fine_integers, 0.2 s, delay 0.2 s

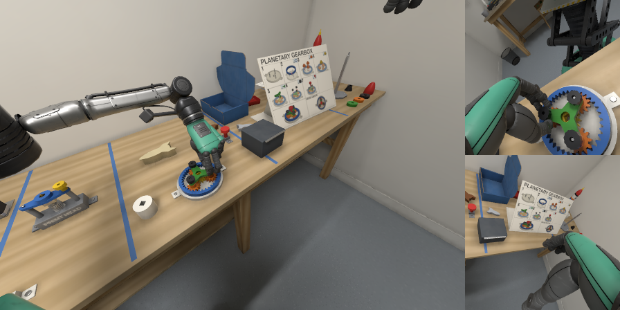R 521 -142 388, 0 1 -100, 99 16 0, 96, tips 15 -12 123, 21 106 124, 4 106 125, -13 107 122, -28 104 102. L 498 198 56, -1 1 -100, 58 81 1, 21, tips 15 -29 124, 25 -64 125, 6 -67 125, -10 -43 56, -22 -42 51. Base. Camera 205 24 385, 72 23 -66, 25 -97 -7
52074,-14152,38757,-20388,-23887,-111,9600,1496,-1203,12306,2110,10564,12424,395,10633,12533,-1254,10668,12163,-2814,10436,10223,49822,19756,5605,-9584,-29827,-155,2128,1470,-2920,12384,2506,-6410,12546,589,-6687,12543,-1011,-4262,5563,-2193,-4170,5087,0,0,0

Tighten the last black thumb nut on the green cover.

52054,-14138,38747,-20395,-23889,-110,9600,1492,-1201,12307,2113,10562,12425,393,10631,12533,-1256,10666,12164,-2815,10434,10224,49733,19688,5541,3587,-31171,-106,3189,1567,-2450,12386,2406,-7113,12548,588,-7005,12530,-1009,-4097,6080,-2100,-3950,5605,-14,3,-3
